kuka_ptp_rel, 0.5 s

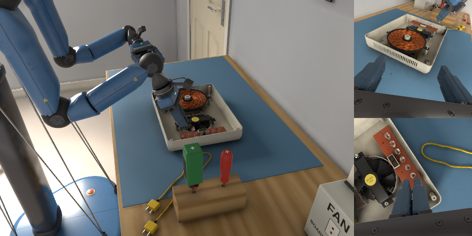R joints -1 2 115 -10 -95 -158, 515 -244 104, 38 -16 -91, -40 -91 0, 8. L joints 26 2 99 71 -98 98, 486 179 139, 34 -87 -35, -93 -36 0, 94. Torso joints 715. Base. Camera 322 -1040 690, 18 80 -57, 97 -24 -3

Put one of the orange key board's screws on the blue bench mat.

R: PTP_REL {A1 -1.95, A2 -15.63, A3 10.14, A4 -1.79, A5 4.19, A6 6.39}
R: GRIP(0.5)
L: PTP_REL {A1 -0.06, A2 0.10, A3 -0.17, A4 -0.04, A5 0.06, A6 0.00}
